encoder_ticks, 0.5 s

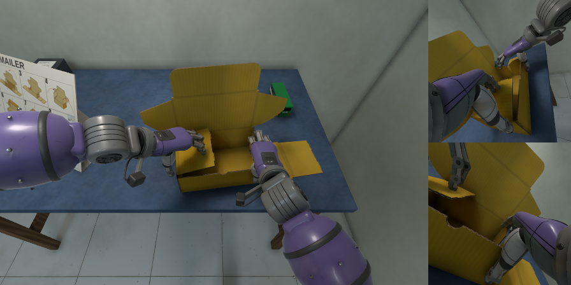R joints 14 17 -25 115 -22 -47 38, 474 -116 69, 44 1 -90, 90 3 44, 96, tips 14 -13 122, 21 109 122, 4 118 119, -12 108 121. L joints 87 54 -97 117 46 -30 27, 436 72 121, 9 -14 -99, -60 78 -16, 83, tips 15 2 125, 21 -97 125, 4 -96 125, -12 -97 121. Torso joints 480. Base. Head 0 52. Camera 135 0 584, 62 0 -79, 0 -100 0
2205,2241,1769,3354,1803,1509,2485,96,14,-13,122,21,109,122,4,118,119,-12,108,121,3036,2667,945,3376,2571,1710,2361,83,15,2,125,21,-97,125,4,-96,125,-12,-97,121,480,0,0,2048,2047,2639

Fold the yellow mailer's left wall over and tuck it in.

2210,2241,1767,3351,1812,1501,2482,96,15,-10,122,21,109,122,4,111,122,-12,108,121,3180,2648,747,3293,2882,1926,2034,84,15,3,125,21,-97,125,4,-95,125,-12,-97,121,480,0,0,2048,2047,2639
